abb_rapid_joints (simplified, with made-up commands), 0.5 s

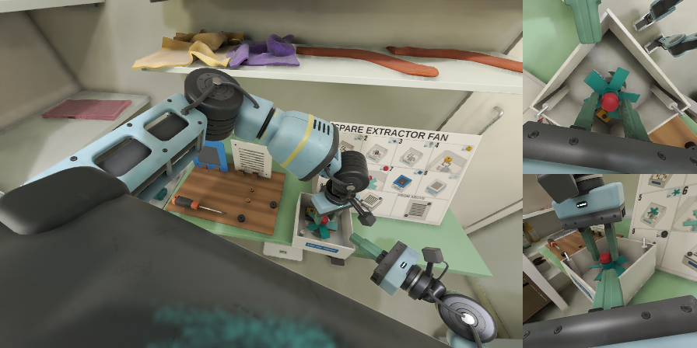R joints 3 24 -6 122 -101 52 -54, 388 -124 950, 47 85 -25, 87 -49 0, 0. L joints 109 2 -115 87 -82 66 124, 426 -38 935, 0 0 -100, -67 74 -1, 36. Torso joints 496. Base. Camera 113 33 1419, 61 27 -74, 41 -91 0
T_ROB_R: MoveAbsJ [3.1,24.2,-6.3,122.5,-101.4,52.5,-53.7], v10, fine, tool0;
T_ROB_R: g_MoveTo 0.0;
T_ROB_L: MoveAbsJ [109.3,2.3,-115.0,87.3,-81.7,65.5,123.7], v10, fine, tool0;
T_ROB_L: g_MoveTo 35.9;
Set_torso [496.4];
Set_base [0.0,0.0,0.0];

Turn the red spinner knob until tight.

T_ROB_R: MoveAbsJ [3.2,24.4,-6.4,122.4,-101.9,52.8,-53.2], v10, fine, tool0;
T_ROB_L: MoveAbsJ [109.3,2.4,-114.7,87.5,-81.9,65.7,119.9], v10, fine, tool0;
T_ROB_L: g_MoveTo 18.5;
Set_base [0.2,0.0,0.0];
